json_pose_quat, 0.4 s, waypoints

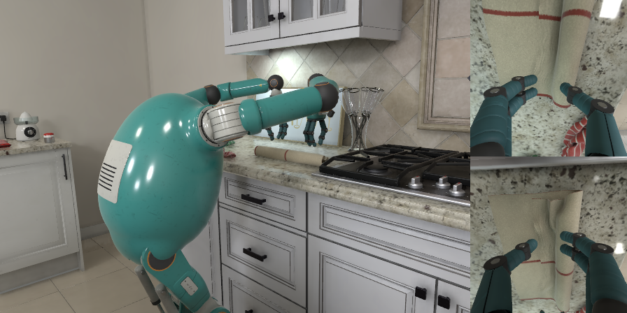R 581 -127 1002, -1 0 -100, -100 -6 1, 35, tips 0 -27 146, 12 26 147, -12 26 146. L 570 95 1006, 0 -1 -100, -100 -8 0, 35, tips 0 27 145, 12 -26 147, -12 -25 147. Base. Camera -585 -1148 1242, 58 79 -19, 80 -60 -3
{"right": {"position": [0.581, -0.127, 1.002], "rotation": [0.000, 0.728, -0.685, -0.004], "gripper": 0.035, "thumb": [0.000, -0.027, 0.146], "index": [0.012, 0.026, 0.147], "middle": [-0.012, 0.026, 0.146]}, "left": {"position": [0.570, 0.095, 1.006], "rotation": [0.003, 0.735, -0.679, 0.002], "gripper": 0.035, "thumb": [0.000, 0.027, 0.145], "index": [0.012, -0.026, 0.147], "middle": [-0.012, -0.025, 0.147]}, "base": [0.000, 0.000, 0.000]}

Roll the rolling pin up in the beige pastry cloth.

{"right": {"position": [0.573, -0.127, 1.015], "middle": [-0.012, 0.025, 0.147]}, "left": {"position": [0.561, 0.095, 1.020], "rotation": [0.004, 0.734, -0.679, 0.001], "gripper": 0.036, "thumb": [0.000, 0.026, 0.146], "middle": [-0.012, -0.026, 0.147]}}
